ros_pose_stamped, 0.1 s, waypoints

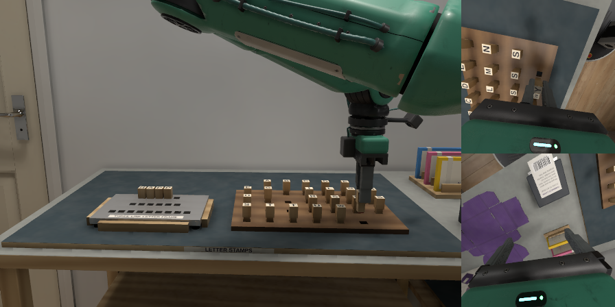R 575 64 246, 0 0 -100, 0 100 0, 110. L 393 388 80, 0 -1 -100, -97 -25 0, 16. Base. Camera -357 418 320, 93 30 -22, 30 -95 -1
right_pose: {position: {x: 0.5746, y: 0.0638, z: 0.2459}, orientation: {x: 0.000, y: -1.000, z: 0.001, w: 0.001}}
right_gripper: {position: 0.1100}
left_pose: {position: {x: 0.3930, y: 0.3879, z: 0.0795}, orientation: {x: 0.789, y: -0.614, z: 0.004, w: 0.004}}
left_gripper: {position: 0.0159}
base: {forward: 0.0000, left: 0.0000, turn_left: 0.000}

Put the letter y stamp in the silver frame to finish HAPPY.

right_pose: {position: {x: 0.5739, y: 0.0642, z: 0.2465}, orientation: {x: 0.000, y: -1.000, z: 0.000, w: 0.001}}
left_pose: {position: {x: 0.3964, y: 0.4040, z: 0.0951}, orientation: {x: 0.787, y: -0.617, z: 0.007, w: 0.003}}
left_gripper: {position: 0.0000}
base: {forward: 0.0000, left: -0.0005, turn_left: 0.000}
